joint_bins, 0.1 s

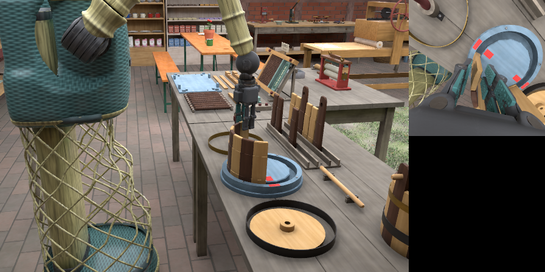R joints 138 -4 -6 119 19 -20 -46, 635 -250 181, 0 0 -100, 45 -89 0, 30. Torso joints 724. Base. Camera 329 -1619 666, 10 93 -36, 99 -11 1

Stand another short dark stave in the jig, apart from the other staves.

129 128 128 128 128 127 128 68 128 128 128 128
